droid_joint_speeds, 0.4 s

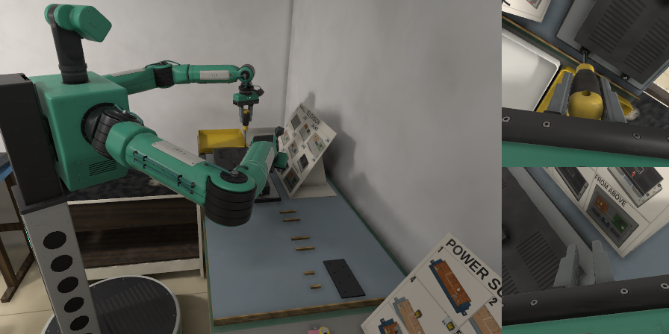R joints 63 79 -71 119 -109 40 14, 587 -348 138, 62 36 -70, 50 -87 0, 18. L joints 95 6 -89 54 -87 93 -50, 739 14 200, 0 0 -100, -99 13 0, 33. Torso joints 645. Base. Camera -192 -1115 684, 58 68 -45, 77 -64 3

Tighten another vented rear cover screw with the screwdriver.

[0.00, 0.00, 0.00, 0.00, 0.00, 0.00, 0.00, 0.84, -0.01, 0.02, 0.02, 0.04, -0.03, 0.01, -2.21, 1.00, 0.000, 0.000, 0.000, 0.000]
